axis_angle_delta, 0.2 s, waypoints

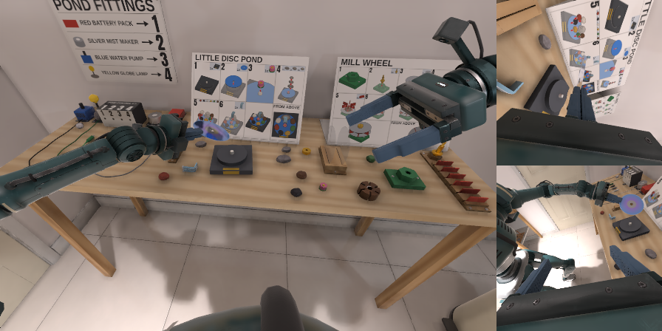R 427 -146 279, -10 84 -54, 99 6 -9, 110. L 622 219 129, 83 -43 -35, 19 -38 91, 0. Base. Camera 113 10 466, 75 9 -66, 12 -99 0

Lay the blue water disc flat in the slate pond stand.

right position: 0.0 0.0 0.0
left position: -1.1 -3.3 -1.6; rotation: -0.94 -0.22 0.27 9.4; gripper: 0.0
